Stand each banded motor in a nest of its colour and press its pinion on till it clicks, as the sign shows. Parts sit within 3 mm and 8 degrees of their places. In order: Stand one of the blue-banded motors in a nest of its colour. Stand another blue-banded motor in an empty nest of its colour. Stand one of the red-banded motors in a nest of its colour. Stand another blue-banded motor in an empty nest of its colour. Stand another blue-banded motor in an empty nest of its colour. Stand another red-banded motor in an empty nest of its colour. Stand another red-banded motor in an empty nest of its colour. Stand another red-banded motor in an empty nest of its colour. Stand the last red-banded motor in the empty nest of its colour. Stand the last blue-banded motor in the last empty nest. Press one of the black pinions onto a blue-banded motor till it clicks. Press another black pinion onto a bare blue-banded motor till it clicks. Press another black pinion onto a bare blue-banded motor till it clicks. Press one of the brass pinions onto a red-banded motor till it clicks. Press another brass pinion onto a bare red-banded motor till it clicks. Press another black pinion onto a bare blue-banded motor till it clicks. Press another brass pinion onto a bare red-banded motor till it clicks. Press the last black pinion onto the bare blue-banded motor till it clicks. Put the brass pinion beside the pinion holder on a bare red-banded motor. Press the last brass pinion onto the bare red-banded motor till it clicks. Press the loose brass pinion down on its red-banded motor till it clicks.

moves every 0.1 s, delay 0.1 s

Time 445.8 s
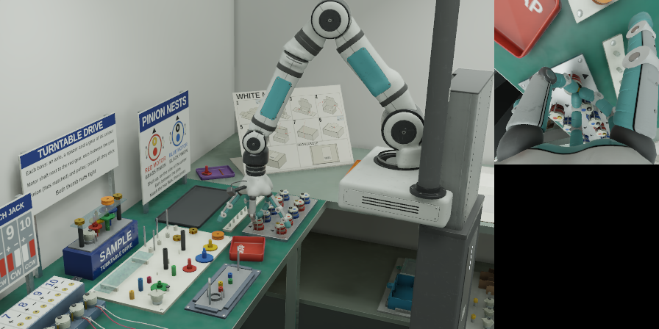C521 R505712700500600500525500597006t500490633i602467638m507509633r493509633l397466638e554561691

R501499501500516500500
R501499500500509500500
R501500500500503500500
hold
hold
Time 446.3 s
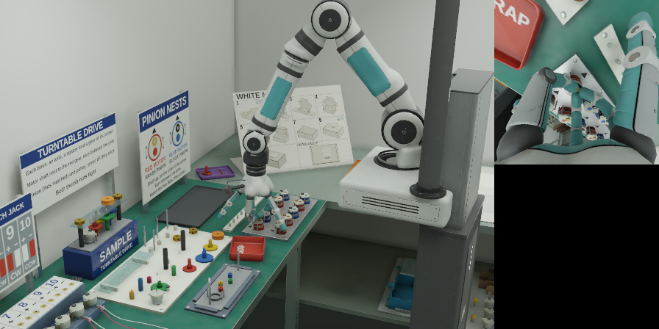C521 R505712700500600500539500592006t500490633i602467638m507509633r493509633l397466638e554561692

R501502500
R501504500t500503498m497497498r502497498
R502506500t500505496i498501501m495495496r504495496l502501501
R502508500t500506496i496501503m495495495l504502503
Ri494502503l505502504
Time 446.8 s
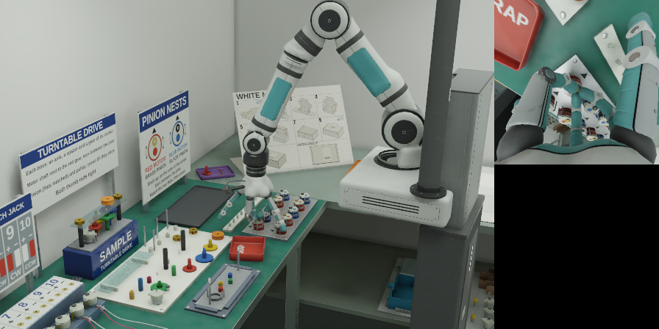C521 R505713700500600500539500592006t500490632i600468639m507509632r493509632l399467639e554561692

Rt500507496i494502504l506502504
Rl503501502
Ri495502502l500500499
Rt500505497i498501501m496496497r503496497l499500500
R502504501t500502499i501500499m499498499r501498499
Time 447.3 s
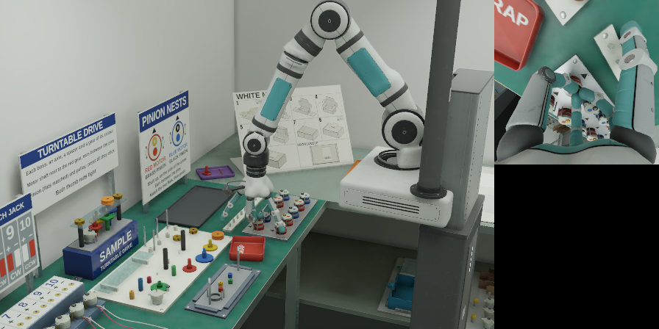C521 R505713700500600500539500592006t500490631i592470644m508509632r493509632l403468641e554561692

R502501501t500499500i503499498m500500501r500500501
R502499500m500501500r500501500
R501498500t500499500m501501500r499501500l500500499
R501497500t500498500m501502500r499502500l500500499
R501496501t500495500i506498497m502504500r498504500l496498497
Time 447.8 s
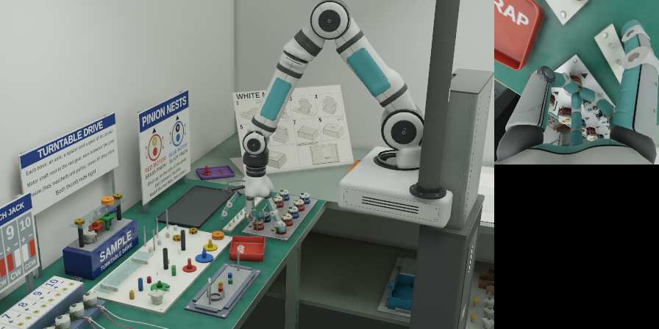C521 R505712700500600500539500592009t500489631i595469642m508510632r492510632l406470644e554561691

R502492501t500491501i512496492m504507501r496506501l488496491
R502485501500498500500t500489501i514495490m506509501r494508501l488496491
R506476505500490500500t500488501i511496491m507510501r493509501l484495487
R511469510500480500500t500489500i508497494m507510500r493510500
R516468516500471500500t500489502m507510503r493510503
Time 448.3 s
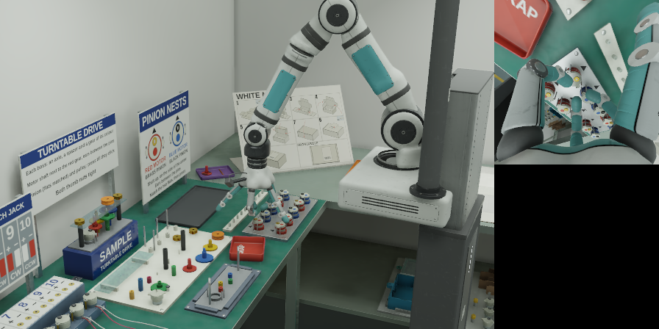C521 R507703702500600500525500597037t500474632i610464631m516521633r485521633l395466636e563555691

R520471519500465500500t500489506m507510507r493510507l494498495
R523474522500463500500t500489510i501500499m506509511r494507509l494498495
R525475524500462500500t500489512m505507510r495507509l495498495
R526477525500462500500t500490508m506509507r493510508
R525478524501462500500t500490504m507509504r492511505l497499497
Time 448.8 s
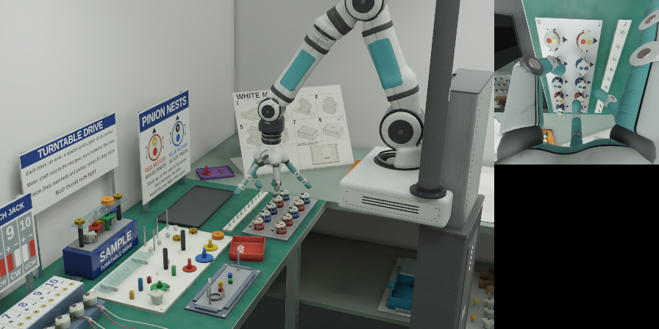C521 R519689714499600499459500591070t500456646i613463629m525535645r475534644l390464632e580548692

R526479524501462499500t500490501m507510502r492511503l497499498
R526478525501462499500t500490500m506509500r494509500
R526478525500462499500t500493500m504505500r496505500
R525478524500462500500t500496500
R524477524500462500500l499500499
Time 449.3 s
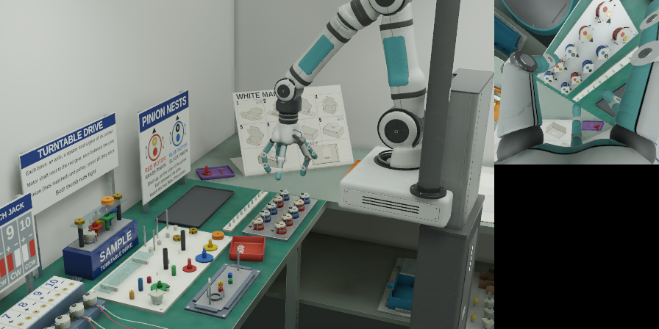C521 R532678727499600500410500543097t500444647i613463629m533546647r467546647l388463630e595545689

R524475523501463500500
R522472521501465499500
R519470518501470499500
R512470513500481499500
R506472507500491499500
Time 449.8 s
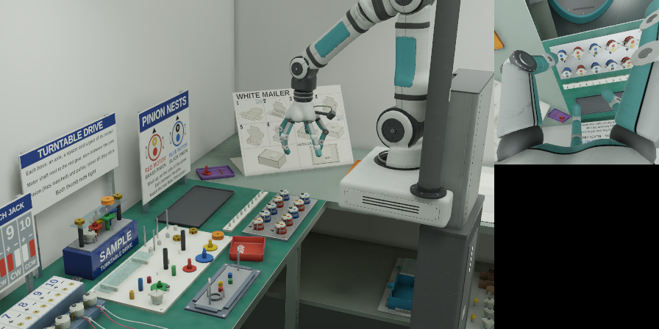C521 R542663737500600500401500489098t500443647i613463629m534546647r466546647l387464629e606544682

R502479503
R501487501500499500500
R501494500
hold
hold
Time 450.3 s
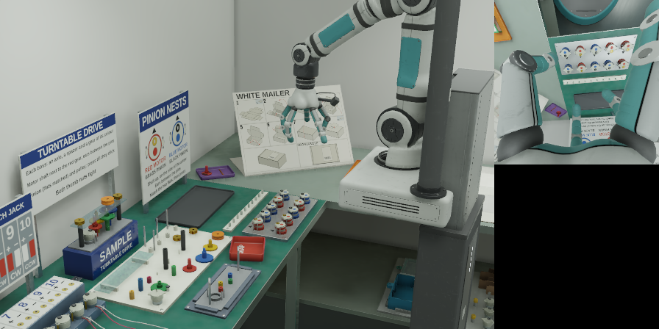C521 R542657738500600500401500486098t500443647i613463629m534546647r466546647l387464629e609544679

hold
hold
R500500501
hold
hold
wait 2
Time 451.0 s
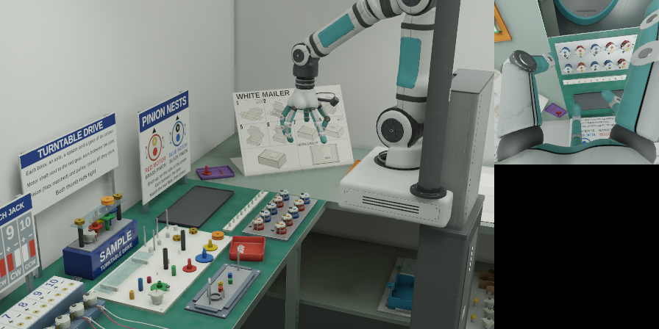C521 R542657738500600500401500486098t500443647i613463629m534546647r466546647l387464629e609544680

hold
hold
hold
hold
hold
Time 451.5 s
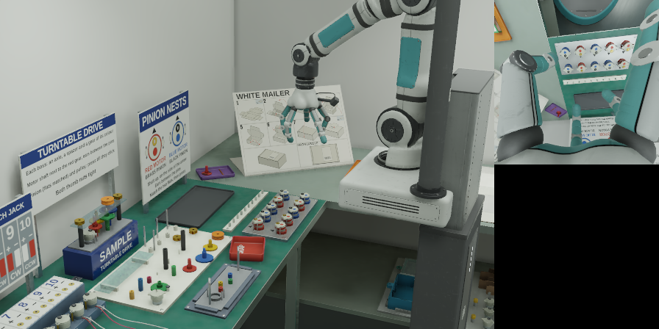C521 R542657738500600500401500486098t500443647i613463629m534546647r466546647l387464629e609544680

done
